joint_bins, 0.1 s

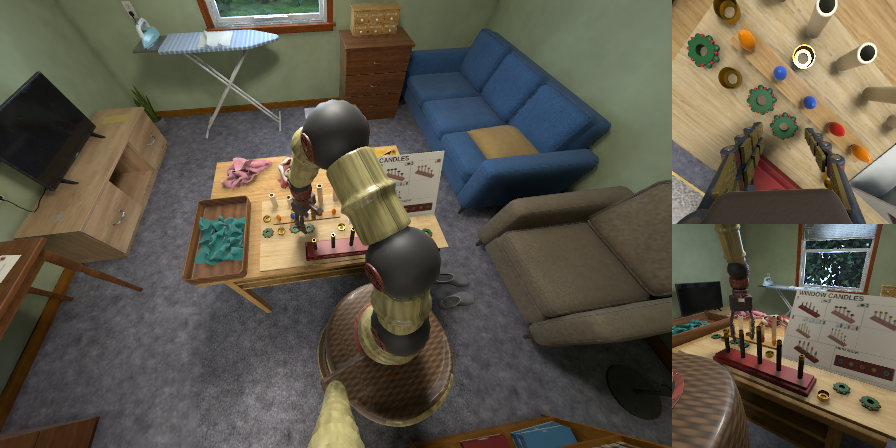R joints -4 20 35 95 0 30 -23, 560 35 70, 0 0 -100, 46 -89 0, 66. Torso joints 249. Camera 39 161 925, 46 -24 -86, -45 -89 0

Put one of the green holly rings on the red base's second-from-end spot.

128 131 130 127 128 125 128 128 128
